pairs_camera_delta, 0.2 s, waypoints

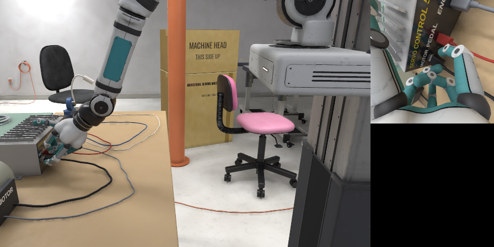R -432 98 921, -74 64 21, 58 77 -28, 97, tips 0 -119 127, 32 -10 147, -13 -17 93, -17 24 147, 12 4 124. Camera 452, 1 -95 -32

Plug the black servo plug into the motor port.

position x=+1 y=+0 z=+1 grip=+1 thumb thumb_x=+0 thumb_y=-1 thumb_z=+0 index index_x=-1 index_y=-1 index_z=-2 middle middle_x=+0 middle_y=+0 middle_z=+0 ring ring_x=+0 ring_y=+0 ring_z=+0 little little_x=+1 little_y=+0 little_z=-1
